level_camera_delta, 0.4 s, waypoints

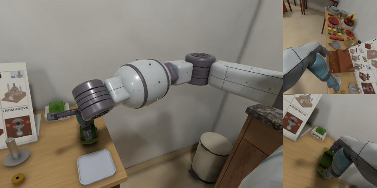R -181 398 470, -5 99 15, -37 -16 92, 76, tips 21 9 153, 30 105 155, 6 105 155. L -392 233 67, -12 67 74, 78 -39 49, 119, tips 21 13 152, 30 -130 154, 6 -130 154. Camera 453, 3 45 89, 100 -8 0

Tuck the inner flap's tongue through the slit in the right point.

R492479521493500498490t500506500i500496500m500496499 L500500500500500500500i500500500m500500500
